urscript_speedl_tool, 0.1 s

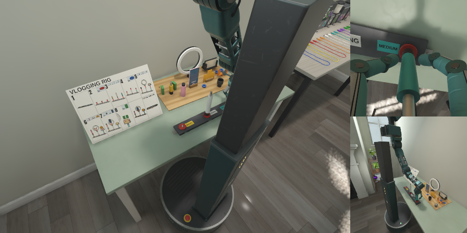R 342 763 822, 1 100 0, 97 -1 24, 38, tips 0 -28 152, 24 14 152, -23 14 152. Base. Camera 846, 0 76 65, 100 0 0

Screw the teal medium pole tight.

speedl(in_tool([0.000, 0.000, 0.000, -0.03, 0.01, -1.94]), a=5)
rq_move(188)
set_thumb([0.000, 0.000, 0.000])
set_index([0.000, 0.000, 0.000])
set_middle([0.000, 0.000, 0.000])
set_base([0.000, 0.000, 0.00])
